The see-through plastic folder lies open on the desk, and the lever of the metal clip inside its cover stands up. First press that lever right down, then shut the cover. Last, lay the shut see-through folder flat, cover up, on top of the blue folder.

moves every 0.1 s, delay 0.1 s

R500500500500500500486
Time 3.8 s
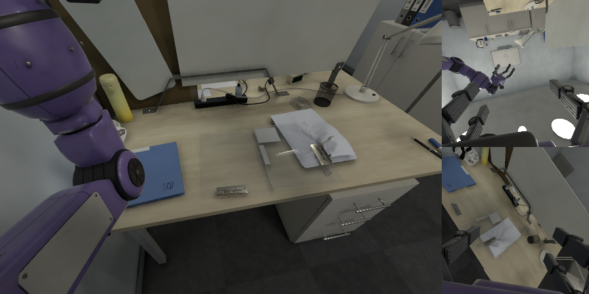C546 R596497354464573558558468575128e633516265 L490500337595508531469503595128e450576302

R500505501499503502500
R500513504498509506471
R501525507497516511500
R502536510496523515470
R503542511495527518500
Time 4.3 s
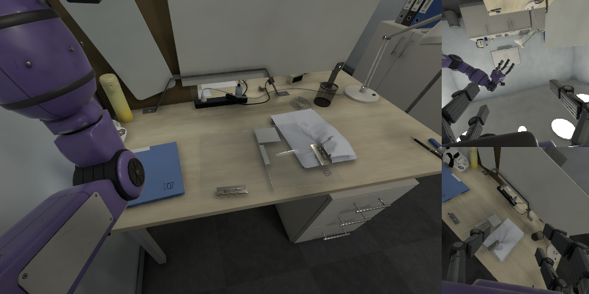C546 R596505356467571562574479564096e635521264 L490500337595508531469503595128e450576302

R502543512495529519481
R502542512495529519500
R502542511495528518479
R502542511495528519500
R502543511495528519479
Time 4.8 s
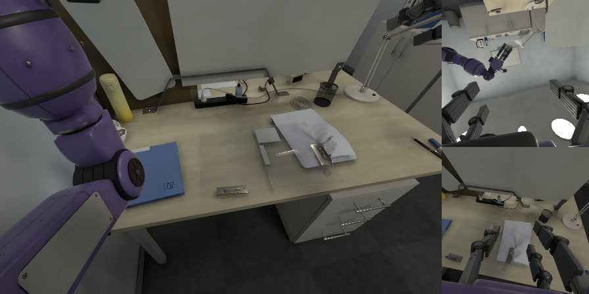C546 R598529363479568570598514516057e639536258 L490500337595509531469503595128e450576302

R502543511494528519500
R502543511494529519481e501501495
R503543511495529519500
R502543511495528518500
R502543511495528518500
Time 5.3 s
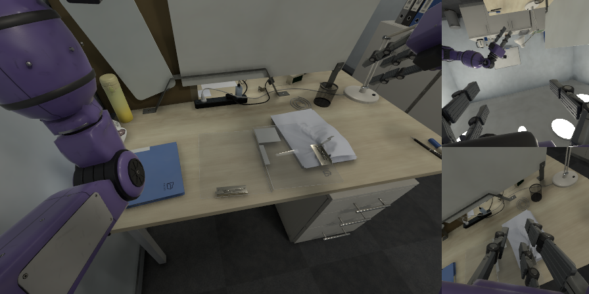C546 R599553369493570571580546462030e640540255 L490501337595508531469503595128e450576302

R502543511495529519500
R502542511494529519500
R502542511494529519500
R502542511495529518500e493477516
R501543511495528518500
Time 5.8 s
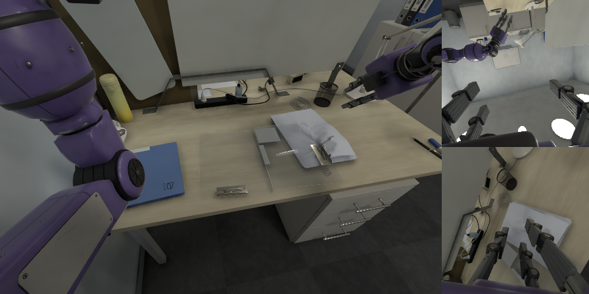C546 R599577375504577564529560426030e638535261 L490500337595509531469503595128e450576302

R502535509495524516500
R503522506497517511500e490478515
R502512503499510506500
R501505502
hold
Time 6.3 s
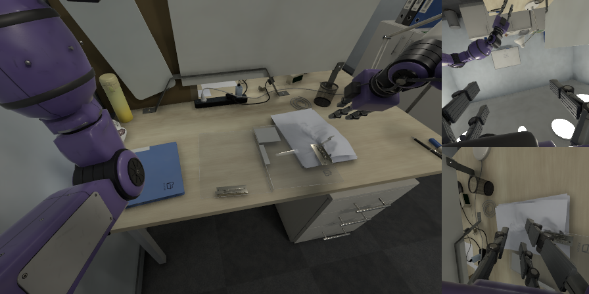C546 R600590379507582557490558419030e633522269 L490500337595508531469503595128e450576302

R500500500499500500500
hold
hold
hold
R501508492e504505493
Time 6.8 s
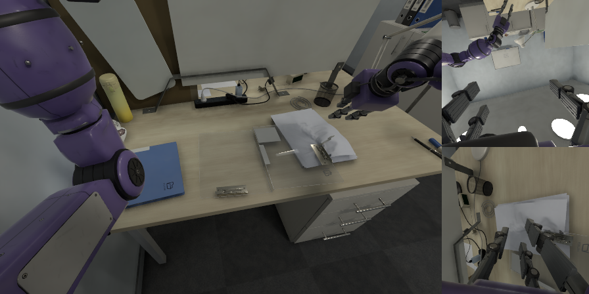C546 R600591379507582557490557419030e633523270 L490500337595508531469503595128e450576302

R502517485e509517486
R504524483e509522486
R504525485e507520488
R502524486e507517487
R501521486e505514489
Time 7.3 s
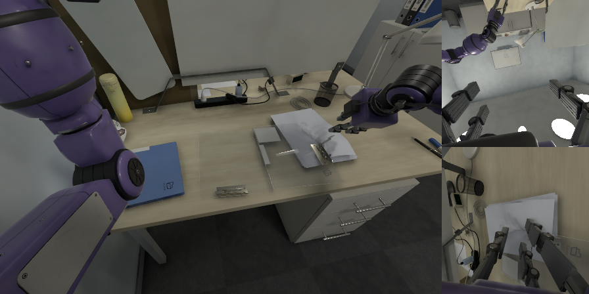C546 R602601371507582557490557419030e636531264 L490500337595508531469503595128e449576302

R502521486e505514489
R502522486500500500500e504514489
R502522487e504511489
R502524486
R501522489
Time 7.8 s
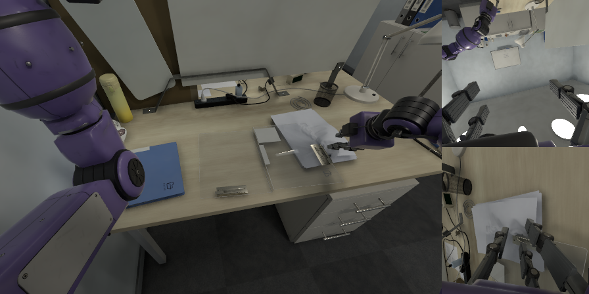C546 R603613364507582557490557419030e639539259 L490500337595508531469503595128e450576302

R501521490
R501517494
R501513497
R501508499
hold
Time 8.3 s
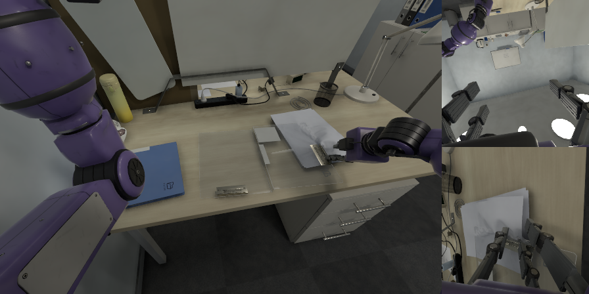C546 R603622360507582557490558419030e639546256 L490500337595508531469503595128e450576302

R501497501e500493502
R500490501
R500486500
R500487500
R500492500
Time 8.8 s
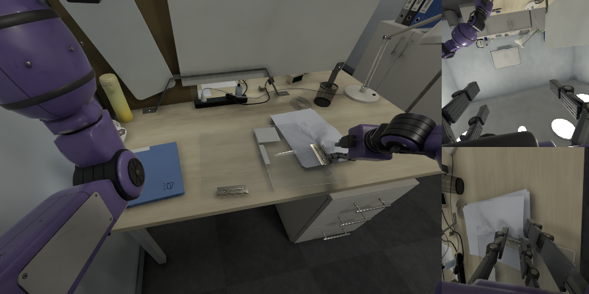C546 R603618360507582557490557419030e639543255 L490500337595508531469503595128e450576302

hold
hold
hold
R500499500
hold
hold
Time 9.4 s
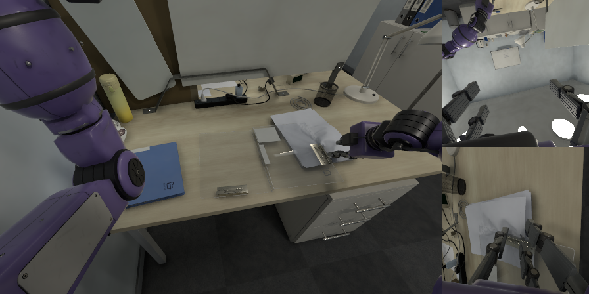C546 R603617360507582557490557419030e640542255 L490500337595508531469503595128e450576302

hold
hold
hold
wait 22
R500498500e500511497 L500498500
R500491501e499537488 L500491499e496492499
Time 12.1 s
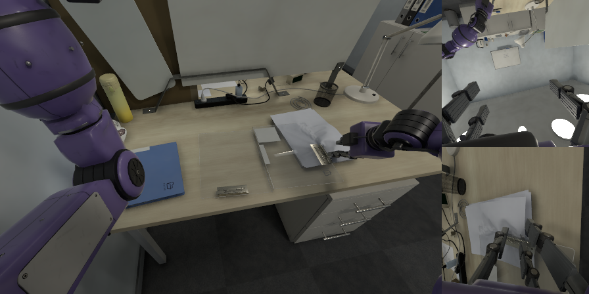C546 R603617360507582557490557419030e640542255 L490500337595508531469503595128e450576302

R500482501501500500500e494551484 L500482498e491484497
R499477500e489545488 L501477498501500500500e485479495
R499475501e485534493 L500475499e478478494
R499479500e484526497 L499479501e472480491
R500485500e483519498 L499484501e470484488
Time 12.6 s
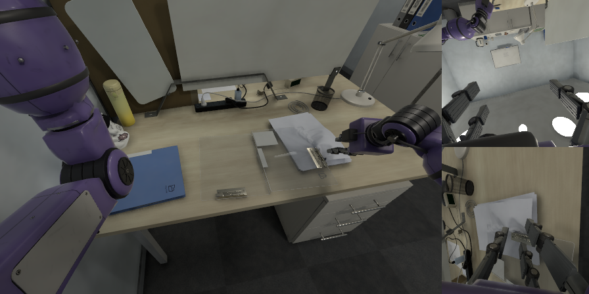C546 R603615362507581558490558419030e635571251 L490498339595508531469502595128e443575303

R500495499499500500500e483519498 L499494502499500500500e474492487
Re489516500 L499501502e485499493
hold
R501500501
hold
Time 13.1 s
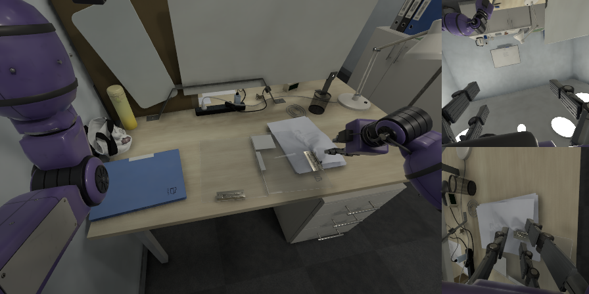C546 R602617364507582557490557418030e628585252 L489501341595509531469503595128e432577300

R500500499
R498502496503500500500
R497505490507499500500
R495510482512497499500
R492512476517496499500
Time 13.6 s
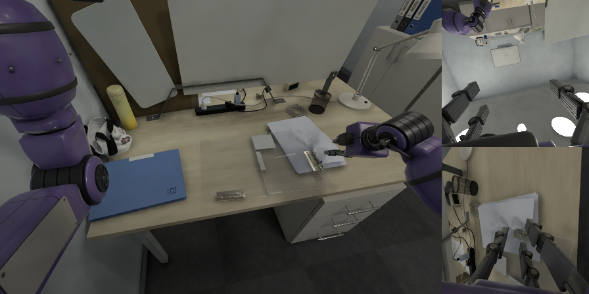C546 R602618362507579561490561421030e628587248 L489501341595509531469503595128e432577300

R491514473520495499500
R491514473520495499500
R491514472520495499500e465526434
R490514472520495499500e454528436
R491516472521496499500e447526441
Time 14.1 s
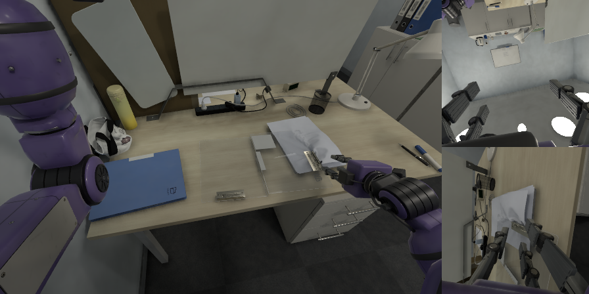C546 R597626348501554584498584446030e617601215 L489501341595509531469503595128e432577300

R491520472521497498500e448519449
R491525473520498498500e454511459
R491530473520499498500
R494527477518500499500e485499483
R496520483513500499500
